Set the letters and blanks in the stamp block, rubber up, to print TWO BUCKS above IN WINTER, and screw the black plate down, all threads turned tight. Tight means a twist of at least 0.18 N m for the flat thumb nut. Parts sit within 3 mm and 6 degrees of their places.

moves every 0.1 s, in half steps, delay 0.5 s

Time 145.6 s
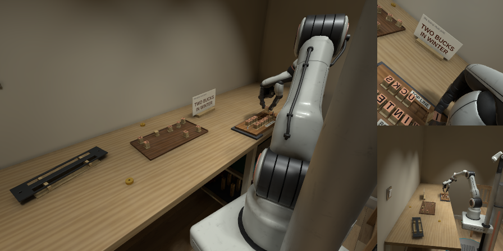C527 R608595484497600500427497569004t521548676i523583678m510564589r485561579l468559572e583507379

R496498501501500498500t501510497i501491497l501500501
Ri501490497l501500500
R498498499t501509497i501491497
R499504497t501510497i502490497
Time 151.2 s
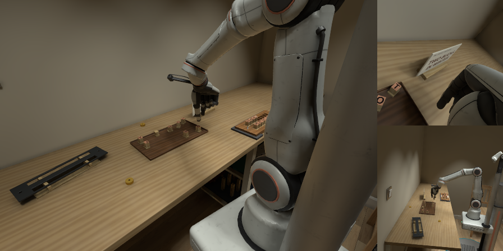C527 R513595460500600501540499591024t521535676i521599678m509561605r486557594l470555585e547488344

R400526473497530503500
R408524473497528501500
R431518481496520501500
R457512489497512503500
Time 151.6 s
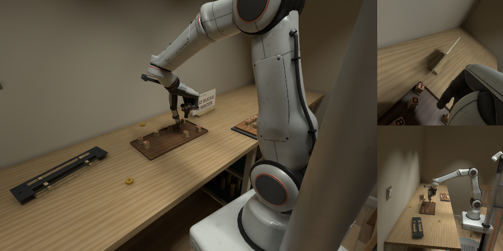C527 R487596453501600502564498577024t521535676i521599678m509561605r486557594l470555585e532493354

R485506495497506503500
hold
hold
R502498501
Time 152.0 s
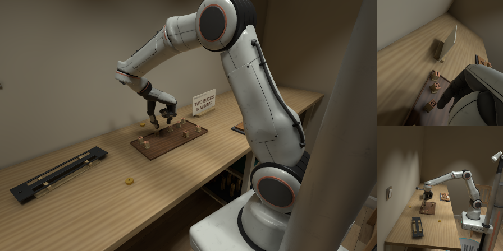C527 R468600448501600501578498563024t521535676i521599678m509561605r486557594l470555585e519500360

Rt500502500i500497500
R501506503t500508500i500491500
R501514504t500511500i500488500
R499518504t500511500i501487500
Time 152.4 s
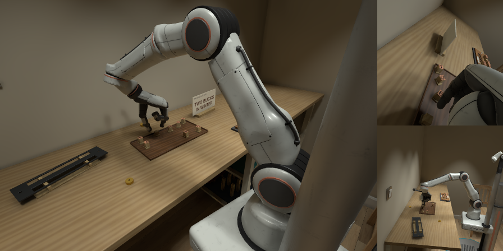C527 R462602447501600500581499558024t521535676i521599678m509561605r486557594l470555585e514503363

R499520504t500508500i500494500
R501520503t500503500i500496500
R504518501t500499500i500499500
R503512499t500503499i501493498m500500499r500500499l500500499
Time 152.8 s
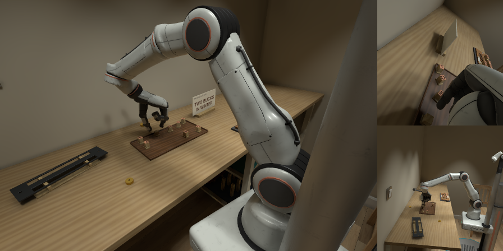C527 R462602447500600499581500558020t521537676i522596678m509561605r486557594l470555585e514503363

R503508499t501510497i502488496m500500496r500500496l500500496
Rt502514496i503486496m500499495l501500496
Ri502488496m500500495r500500496l501501496
Rt502514496i502487496m500500495r500500496l501501496
